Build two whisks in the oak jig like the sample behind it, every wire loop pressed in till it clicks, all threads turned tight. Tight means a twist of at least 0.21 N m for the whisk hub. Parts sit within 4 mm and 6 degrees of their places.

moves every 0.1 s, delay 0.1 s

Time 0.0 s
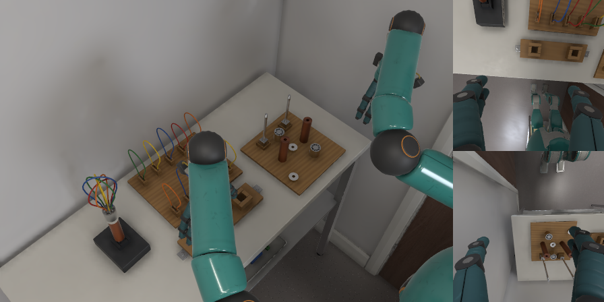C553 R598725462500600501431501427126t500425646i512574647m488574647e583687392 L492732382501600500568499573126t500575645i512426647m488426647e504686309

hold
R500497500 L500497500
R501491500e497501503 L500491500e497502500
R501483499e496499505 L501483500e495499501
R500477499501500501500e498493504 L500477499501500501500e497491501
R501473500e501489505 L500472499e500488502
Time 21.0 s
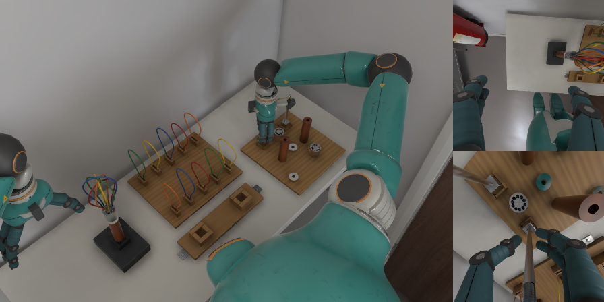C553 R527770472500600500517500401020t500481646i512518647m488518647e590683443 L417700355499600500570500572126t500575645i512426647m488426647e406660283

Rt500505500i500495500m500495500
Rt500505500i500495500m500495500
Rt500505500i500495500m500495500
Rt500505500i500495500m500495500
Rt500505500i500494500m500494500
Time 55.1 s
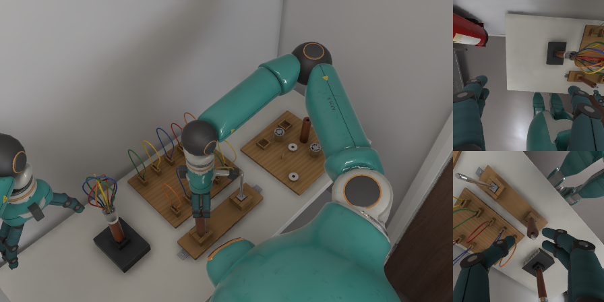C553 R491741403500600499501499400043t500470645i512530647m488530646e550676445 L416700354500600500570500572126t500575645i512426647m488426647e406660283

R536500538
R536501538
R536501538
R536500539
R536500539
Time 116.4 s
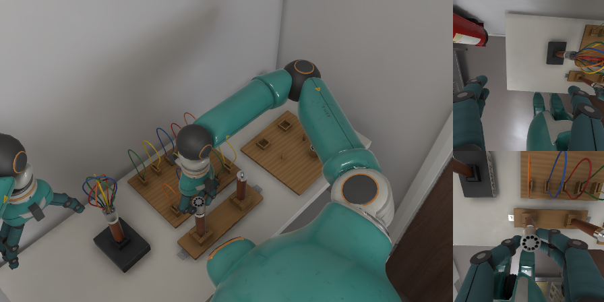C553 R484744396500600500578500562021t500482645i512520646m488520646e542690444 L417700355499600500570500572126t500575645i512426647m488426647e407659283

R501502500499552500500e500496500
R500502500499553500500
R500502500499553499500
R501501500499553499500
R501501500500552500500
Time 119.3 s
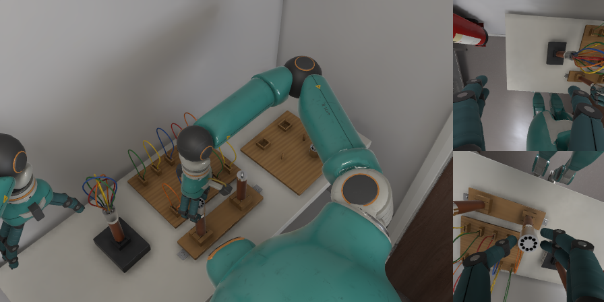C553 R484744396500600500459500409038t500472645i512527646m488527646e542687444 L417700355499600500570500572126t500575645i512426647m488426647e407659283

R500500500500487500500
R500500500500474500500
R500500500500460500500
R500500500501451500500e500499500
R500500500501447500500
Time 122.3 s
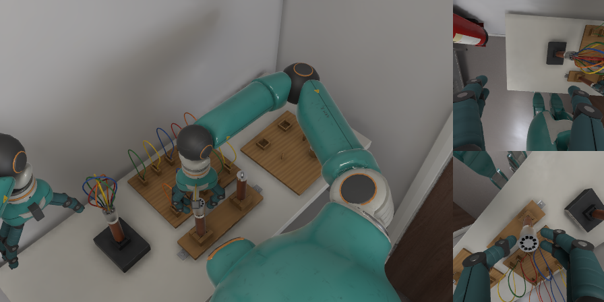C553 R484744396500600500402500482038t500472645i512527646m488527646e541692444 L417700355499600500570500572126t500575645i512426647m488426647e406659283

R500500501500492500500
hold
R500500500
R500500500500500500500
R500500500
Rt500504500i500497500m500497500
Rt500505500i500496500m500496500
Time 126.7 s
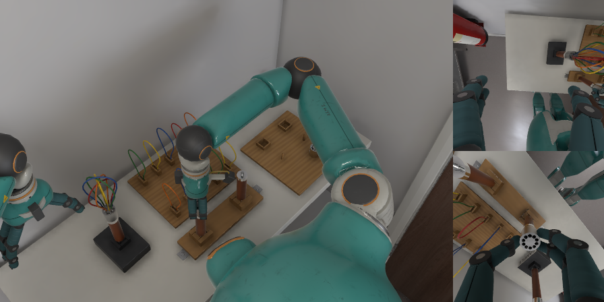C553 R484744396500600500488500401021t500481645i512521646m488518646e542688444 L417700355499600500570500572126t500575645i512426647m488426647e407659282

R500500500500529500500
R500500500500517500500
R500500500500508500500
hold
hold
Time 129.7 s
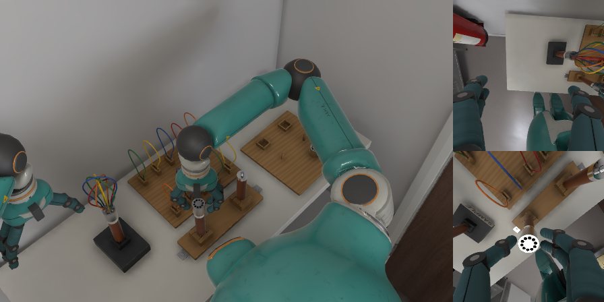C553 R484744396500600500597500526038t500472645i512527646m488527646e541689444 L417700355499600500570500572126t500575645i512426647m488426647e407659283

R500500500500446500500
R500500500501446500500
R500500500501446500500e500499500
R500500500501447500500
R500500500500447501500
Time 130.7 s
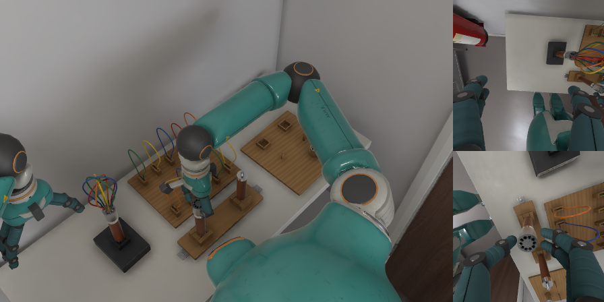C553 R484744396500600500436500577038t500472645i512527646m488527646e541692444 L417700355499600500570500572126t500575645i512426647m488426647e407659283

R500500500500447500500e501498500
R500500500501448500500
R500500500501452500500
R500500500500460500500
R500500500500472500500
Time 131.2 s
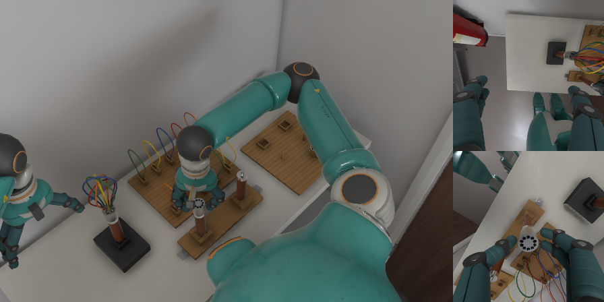C553 R484745396500600500400500494038t500472645i512527646m488527646e541692444 L417700354499600500570500572126t500575645i512426647m488426647e407659282

R500500500500483500500
R500500500500492500500
hold
hold
Rt500504500i500497500m500496500
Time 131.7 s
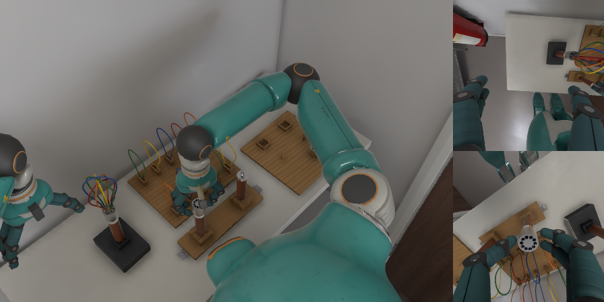C553 R484744396500600499404500472037t500472645i512527646m488527646e541692444 L417700355499600500570500572126t500575645i512426647m488426647e407659282

Rt500505500i500496500m500495500
Rt500505500i500496500
Rt500505500i500496500m500495500
Rt500505500i500496500m500495500
Rt500505500i500496500m500495500
Rt500501500i500501500m500499500
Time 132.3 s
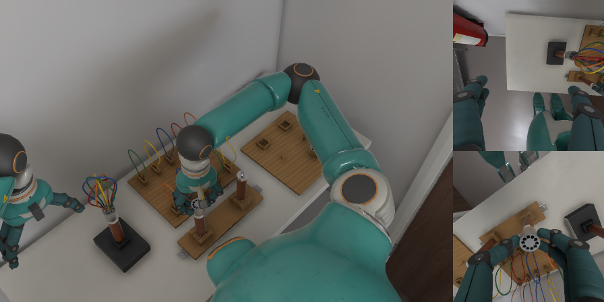C553 R484744396500600500404500472024t500480646i512521646m488520647e541692444 L417700355499600500570500572126t500575645i512426647m488426647e407659282

Rt500506498i500496499m500496499
Rt500513495i500492497m500491497
Rt500517493i500488496m500488495
R500500500500502500500
R500500500500513500500i500488497m500487496
R500500500500526500500
R500500500500539500500
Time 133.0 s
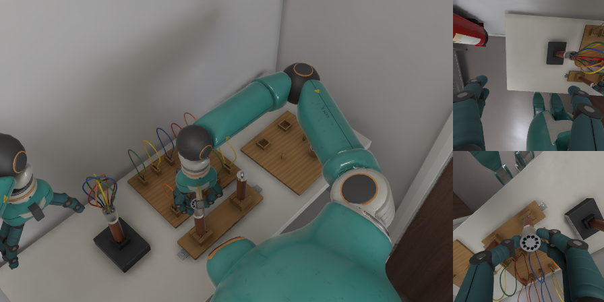C553 R484744396500600500400500491021t500481645i512520646m488519646e541692444 L417700355499600500570500572126t500575645i512426647m488426647e407659282

R500500500499549500500
R500500500499553500500
R500500500499554500500e500496501
R500500500500554500500
R500500500499554500500
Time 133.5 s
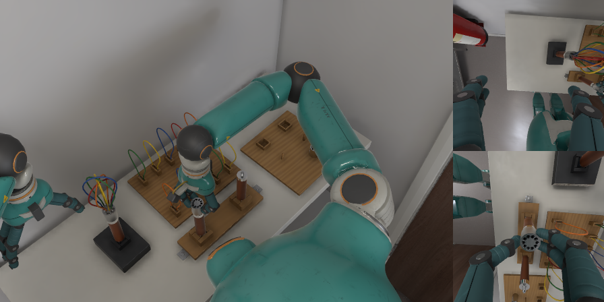C553 R484744396500600500436500577021t500481645i512520646m488519646e541691444 L417700355499600500570500572126t500575645i512426647m488426647e406660283

R500500500499553500500
R500500500499554499500
R500500500499554499500
R500500500499554500500e501496500
R500500500499553500500
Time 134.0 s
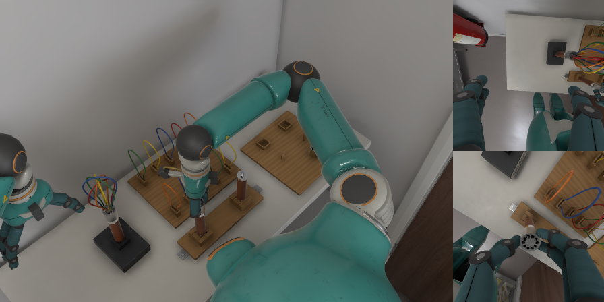C553 R484744396500600500539500592021t500481645i512520646m488519646e541690444 L417700355499600500570500572126t500575645i512426647m488426647e406659283

R500500500499554500500
R499501500499554500500
R500500500500554500500
R500500500500554500500
R500501500499554500500
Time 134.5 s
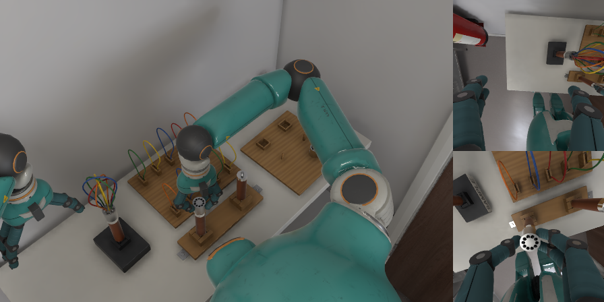C553 R484744396500600500596500526021t500481645i512520646m488519646e541690444 L417700355499600500570500572126t500575645i512426647m488426647e406659283

R500500500499553500500e501496500
R500500500499553500500
R499500500499554501500
R500500500499554500500
R500500500500554500500
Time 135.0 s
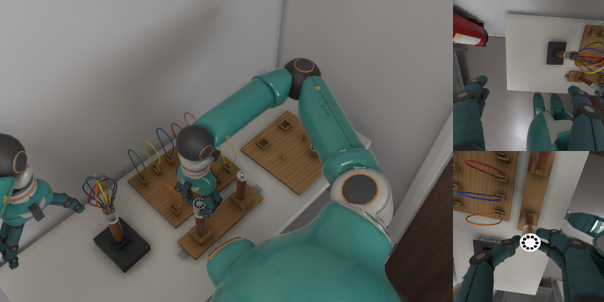C553 R484745396500600499575499433021t500481645i512520646m488519646e542689444 L417700355499600500570500572126t500575645i512426647m488426647e407659283

R500500500500554500500
R500500500500553500500e501495500
R500500500499553500500
R500500500499548500500
R500500500500540500500
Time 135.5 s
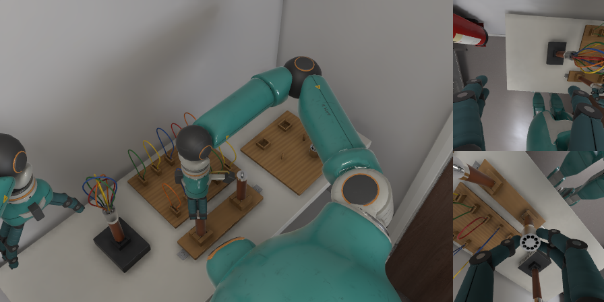C553 R484745396500600499488499401021t500481645i512520646m488519646e542687444 L417700354499600500570500572126t500575645i512426647m488426647e407659283

R500500500500528500500
R500500500500517500500
R500500500500509500500i500488496
hold
hold
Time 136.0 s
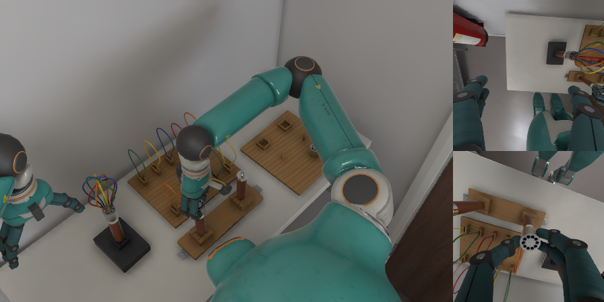C553 R484745396500600499459499409021t500481645i512520646m488519646e542687444 L417700355499600500570500572126t500575645i512426647m488426647e407659283

Rt500511496i500491497m500491497
Rt500504499i500497499m500497499
Rt500499500i500501500m500501500
Rt500498500i500502500m500502500
Rt500497500i500503500m500503500
Rt500497500i500504500m500504500
Rt500494500i500506500m500506500
Ri500504500
Ri500502500
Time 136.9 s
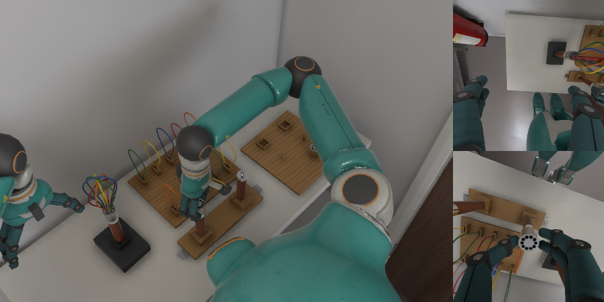C553 R484745396500600500459500409034t500474646i512526646m488525647e542687444 L417700355499600500570500572126t500575645i512426647m488426647e407659283

hold
R500500500500498500500
R500500500500487500500
R500500500500473500500
R500500500501460500500
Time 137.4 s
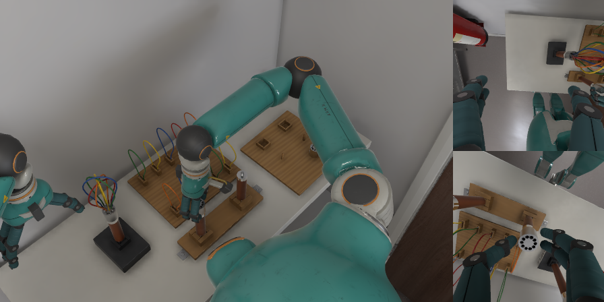C553 R484745396500600499478499403038t500472646i512527646m488527647e542688444 L417700355499600500570500572126t500575645i512426647m488426647e407659283

R500500500501451500500
R500501500501447500500e500500500
R500501500500447500500
R500500500500447500500
R500500500501446500500
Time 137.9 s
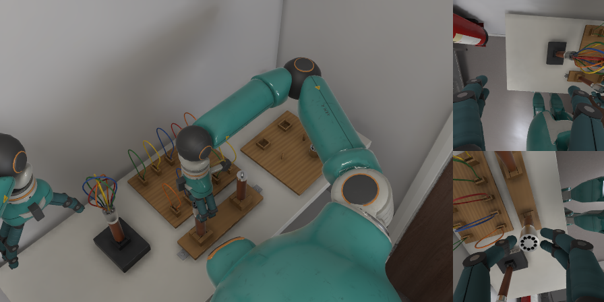C553 R484745396501600499567499426038t500472646i512527646m488527647e542688444 L417700355499600500570500572126t500575645i512426647m488426647e407659282

R500500500501446501500
R500500500501446501500
R500500500501447500500
R500500500501447500500
R500500500500446500500e500499500
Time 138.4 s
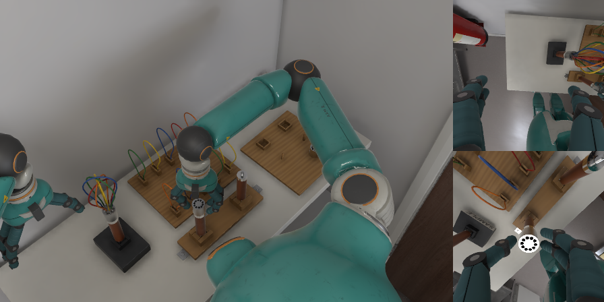C553 R484745396500600500599500516038t500472646i512527646m488527647e541690444 L417700355499600500570500572126t500575645i512426647m488426647e407659282

R500500500500446500500
R500500500501447500500
R500500500501446500500
R500500500501447500500
R500500500500447500500
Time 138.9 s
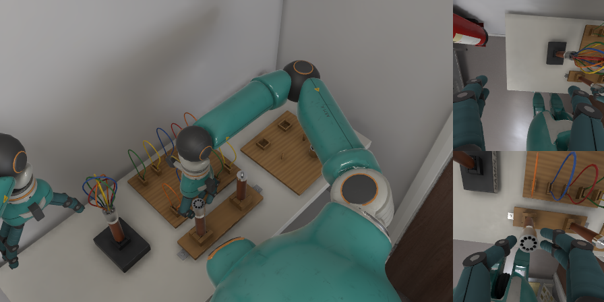C553 R484745396500600500539500592038t500472646i512527646m488527647e541691444 L417700355499600500570500572126t500575645i512426647m488426647e407659283

R500500500500447500500
R500500500501446500500
R500500500501446501500e501498500
R500500500500446500500
R500500501500447500500
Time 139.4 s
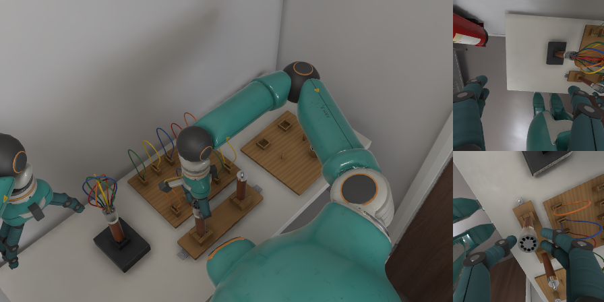C553 R484745396500600500436501577038t500472646i512527646m488527647e541691444 L417700354499600500570500572126t500575645i512426647m488426647e407659282

R500500500501447500500
R500500500501446500500
R500500500501448500500
R500500500500453500500
R500500500500460500500
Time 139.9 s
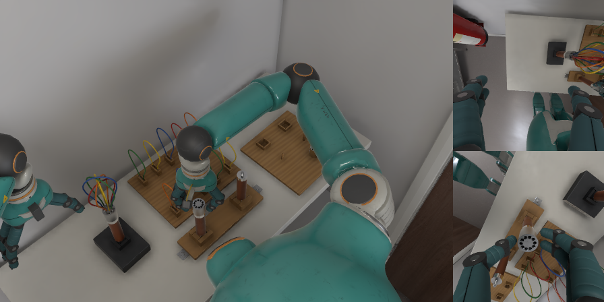C553 R484745396500600500400500502038t500472646i512527646m488527647e541692444 L417700355499600500570500572126t500575645i512426647m488426647e407659283

R500500500500471500500
R500500500500483500500
R500500500500492500500
hold
hold
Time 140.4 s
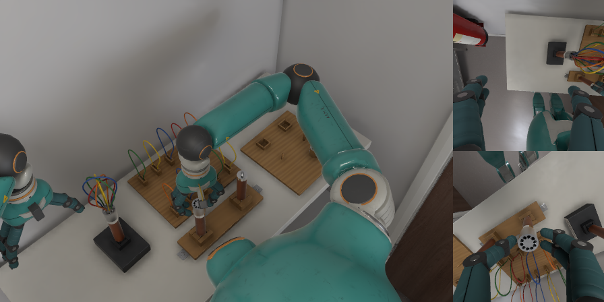C553 R484745396500600499404500472038t500472646i512527646m488527647e541693444 L417700355499600500570500572126t500575645i512426647m488426647e407659283

Rt500504500i500496500m500496500
Rt500505500i500495500m500495500
Rt500505500m500495500
Rt500505500i500495500m500495500
Rt500505500i500495500m500495500
Rt500503500i500495500m500495500
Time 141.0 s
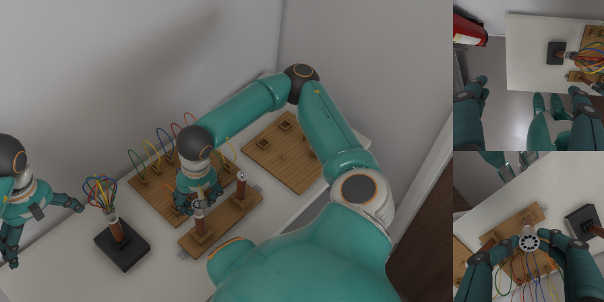C553 R484745396500600499404500472025t500478646i512521647m488519647e541693444 L417700355499600500570500572126t500575645i512426647m488426647e407659283

Rt500500499i500501500m500495500
R500500500t500505498i500497499m500498499
Rt500512496i500493498m500494498
Rt500517494i500489496m500491496
R500500500500502500500t500512496i500491497m500492497
R500500500500513500500t500512496i500490497m500491497
R500500500500526500500
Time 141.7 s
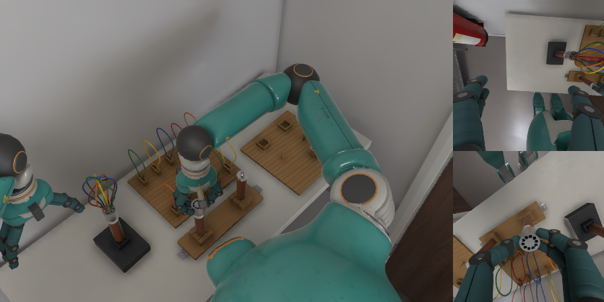C553 R484745396500600499402500479022t500480645i512520646m488518647e541693444 L417700355499600500570500572126t500575645i512426647m488426647e407659283

R500500500500540500500e500495500
R500500500500549500500t500513496
R500500500499553500500i500489497m500490497
R500500500499553500500t500513495
R499500500499554500500
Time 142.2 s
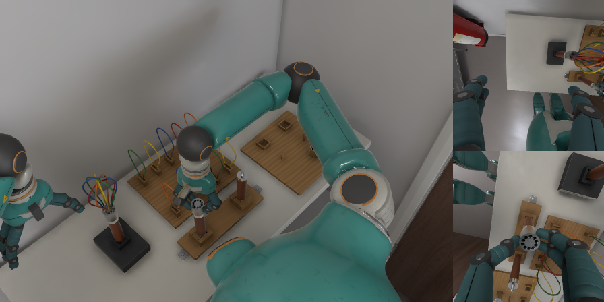C553 R484745396500600500421500562022t500480645i512520647m488518647e542691444 L417700355499600500570500572126t500575645i512426647m488426647e407659283

R499500500500554500500t500514495i500489496m500490496
R500500500500554500500i500488496
R500500500499554500500t500516494i500487496m500488496e501496501
R500500500499554500500
R500500500500554500500
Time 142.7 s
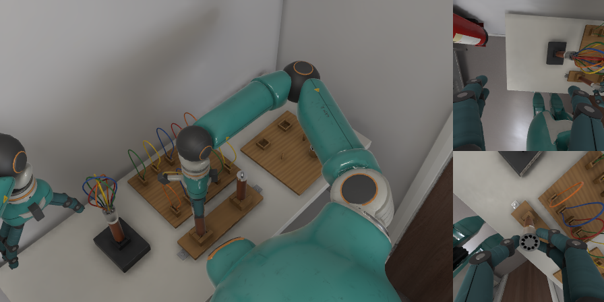C553 R484745396500600499510501599022t500480645i512520647m488518646e541690444 L417700355499600500570500572126t500575645i512426647m488426647e406659283

R500500500500553500500
R500500500499553500500
R500500500499554500500
R500500500499553500500
R500500500499554500500e501495500
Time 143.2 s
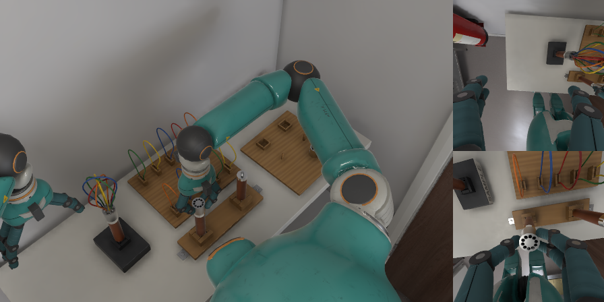C553 R484745396500600500589500546022t500480645i512520647m488518646e541690444 L417700355499600500570500572126t500575645i512426647m488426647e406659283

R500500500499554500500
R500500500500554500500
R500500500500554500500
R500500500499553500500
R500500500499553500500
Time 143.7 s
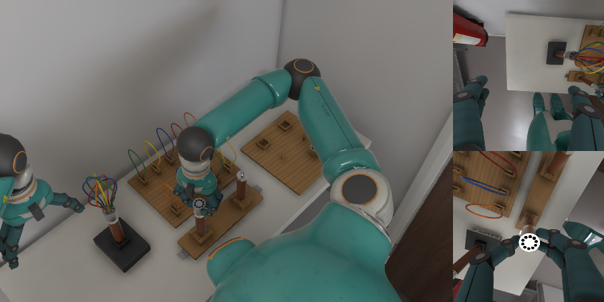C553 R484745396500600500586500450022t500480645i512520647m488518646e541689444 L417700355499600500570500572126t500575645i512426647m488426647e406659283

R500500501499554500500
R500500500499554500500e500496500
R500500500499554500500
R500500500499553500500
R500500500499547500500
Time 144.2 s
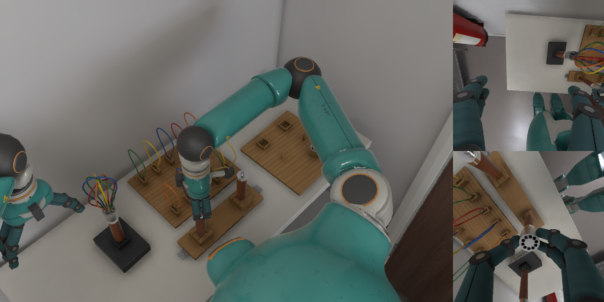C553 R484745396500600499505500400022t500480645i512520647m488518646e542688444 L417700355499600500570500572126t500575645i512426647m488426647e406659283

R500500500500540500500
R500500500500528499500
R500500500500518500500
R500500500500509500500
hold
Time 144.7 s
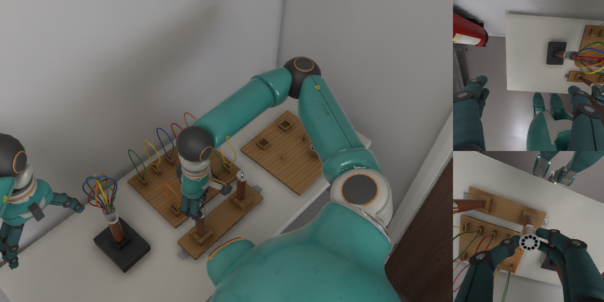C553 R484745396500600500459500409022t500480645i512520647m488518646e541688444 L417700355499600500570500572126t500575645i512426647m488426647e406659283

hold
Rt500512496i500490497m500491497
Rt500504499i500497499m500497499
Rt500499500i500501500m500501500
Rt500498500i500502500m500502500
Rt500497500i500503500m500503500
Rt500496500i500504500m500504500
Rt500494500i500505500m500507500
hold
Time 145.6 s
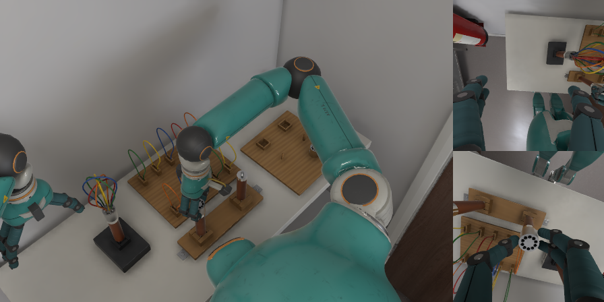C553 R484745396500600500459500409031t500475646i512524647m488522647e541688444 L417700355499600500570500572126t500575645i512426647m488426647e406659283

Rt500498500
hold
R500500500500498500500
R500500500500488500500
R500500500500475500500
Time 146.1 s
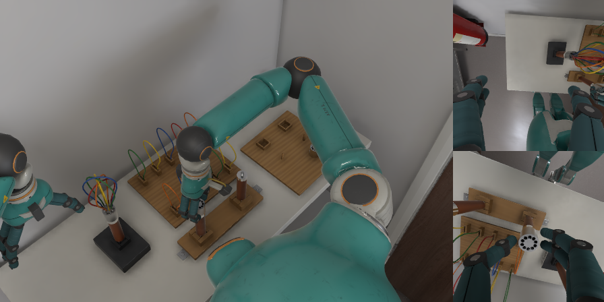C553 R484745396500600500462500408038t500472646i512527647m488527647e541688444 L417700355499600500570500572126t500575645i512426647m488426647e406659283

R500500500500462500500e501499499
R500500500500453500500
R500500500501449500500
R500501500501449500500
R500500500501448500500
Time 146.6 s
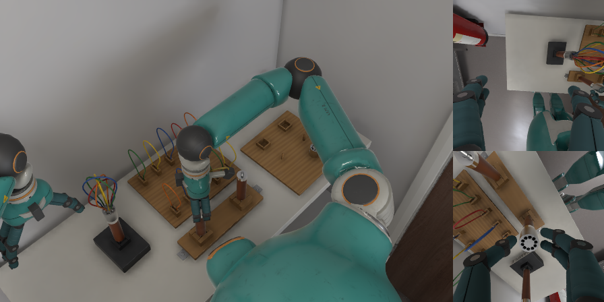C553 R484745396500600500539500408038t500472646i512527647m488527647e542688444 L417700354499600500570500572126t500575645i512426647m488426647e407659283

R500500500500448500500
R500500500500449500500
R500500500501448501500
R500500500501448501500e500498500
R500500500501449500500
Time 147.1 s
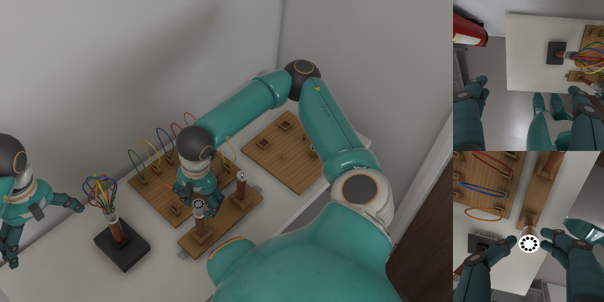C553 R484745396500600500598500480038t500472646i512527647m488527647e542689444 L417700355499600500570500572126t500575645i512426647m488426647e407659283

R500499500501449500500
R500499500500448500500
R500500500500448500500
R500501500501448500500
R500500500501448500500
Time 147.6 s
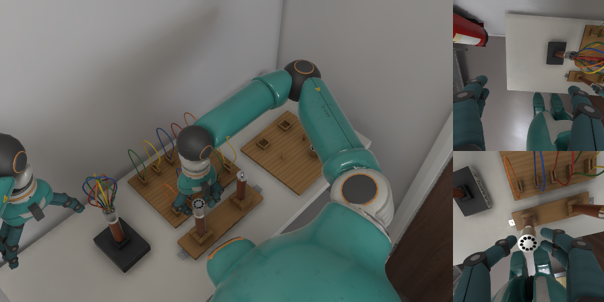C553 R484745396500600499573500569038t500472646i512527647m488527647e542690444 L417700355499600500570500572126t500575645i512426647m488426647e407659283

R500500500501448500500
R500500500500448500500
R500500500500449500500e500499500
R500500500501448500500
R500500500501448500500
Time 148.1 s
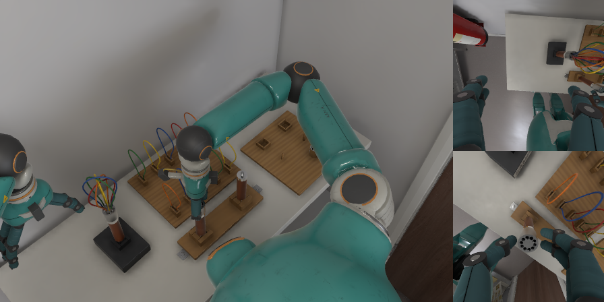C553 R484745396500600500485500599038t500472646i512527647m488527647e541691444 L417700355499600500570500572126t500575645i512426647m488426647e407659283

R500500500500448500500
R500500500500449500500
R500500500501449500500
R500500500501448500500
R500500500500448500500
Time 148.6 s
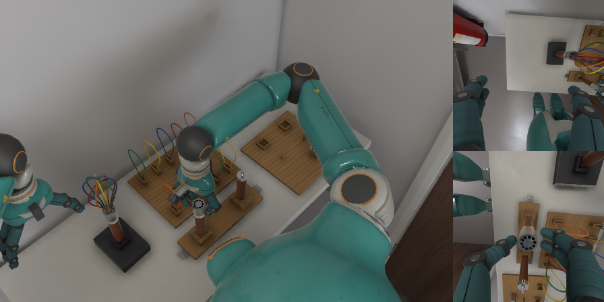C553 R484745396500600500410500544038t500472646i512527647m488527647e541692444 L417700355499600500570500572126t500575645i512426647m488426647e407659283

R500500500500449500500e501498500
R500500500500455500500
R500500500501463501500
R500501500500474500500
R500500500500484500500
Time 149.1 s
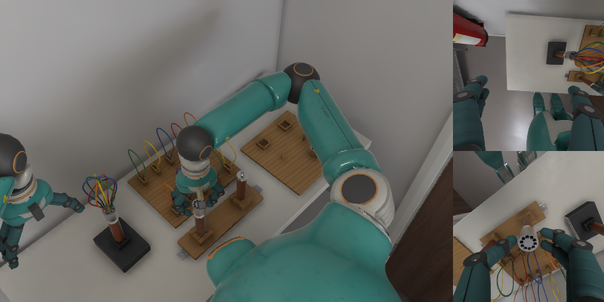C553 R484745396500600500406500465038t500472646i512527647m488527647e542692444 L417700355499600500570500572126t500575645i512426647m488426647e407659283

R500500500500492500500
hold
hold
Rt500505500i500495500m500496500
Rt500506500m500495500
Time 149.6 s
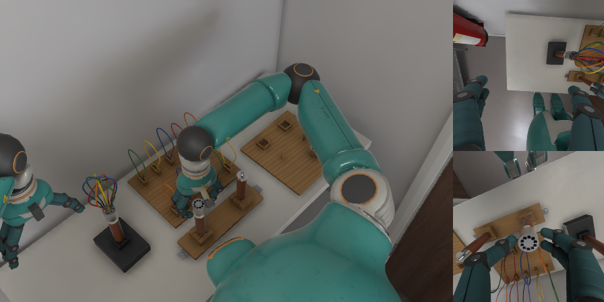C553 R484745396500600499411500455034t500475646i512525647m488525647e542692444 L417700355499600500570500572126t500575645i512426647m488426647e407659283

Rt500506500i500495500m500495500
Rt500506500i500494500m500495500
Rt500506500i500495500m500495500
Rt500501500i500499500m500495500
Rt500503499i500498499m500499500
Rt500513495i500490497m500492497
